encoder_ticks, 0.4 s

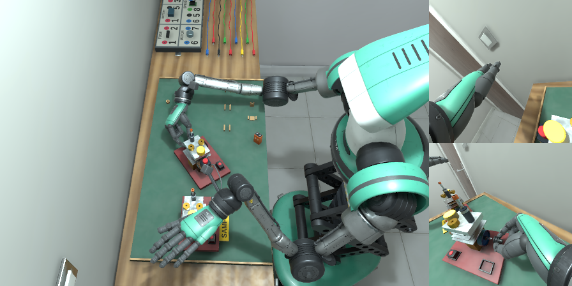R joints 59 15 -14 59 76 -87 -6, 611 -93 61, -42 61 -67, 82 57 0, 5, tips 16 32 124, 16 60 125, 7 45 63, -10 43 56, -22 42 51. L joints 44 19 -13 116 -22 -99 37, 585 316 181, 36 30 -88, -67 -57 -47, 29, tips 55 -104 74, 26 -143 97, 4 -153 102, -18 -145 97, -40 -122 85. Torso joints 217. Base. Camera 485 662 1157, 2 -57 -82, -100 -3 0
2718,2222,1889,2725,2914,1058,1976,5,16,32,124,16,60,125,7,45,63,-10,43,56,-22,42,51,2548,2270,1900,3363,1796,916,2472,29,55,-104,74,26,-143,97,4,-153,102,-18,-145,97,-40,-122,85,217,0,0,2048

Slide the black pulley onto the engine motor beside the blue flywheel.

2703,2219,1891,2749,2915,1062,1989,0,18,49,119,19,45,120,7,45,63,-10,44,55,-22,42,51,2548,2270,1900,3363,1796,916,2472,29,55,-104,74,26,-143,97,4,-153,102,-18,-145,97,-40,-122,85,217,0,0,2048
